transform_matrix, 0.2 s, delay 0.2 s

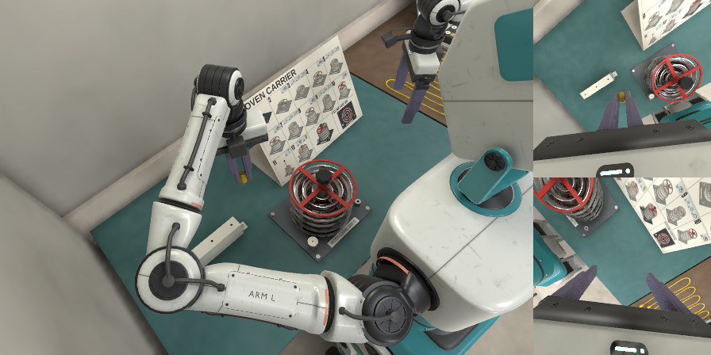R 371 -224 261, 0 0 -100, 78 -62 0, 116. L 425 248 290, 0 1 -100, -31 -95 -1, 14. Base. Camera 31 403 895, 49 -27 -83, -58 -81 -8
right matrix: 0.621 0.784 0.003 0.371 0.784 -0.621 0.001 -0.224 0.003 0.001 -1.000 0.261; gripper: 0.116
left matrix: 0.950 -0.312 -0.002 0.425 -0.312 -0.950 0.007 0.248 -0.004 -0.006 -1.000 0.290; gripper: 0.014
base: 0.000 0.000 0.000

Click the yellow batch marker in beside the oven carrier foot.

right matrix: 0.621 0.784 0.003 0.372 0.784 -0.621 0.001 -0.224 0.003 0.001 -1.000 0.261
left matrix: 1.000 -0.017 -0.002 0.386 -0.017 -1.000 0.000 0.159 -0.002 0.000 -1.000 0.294; gripper: 0.001
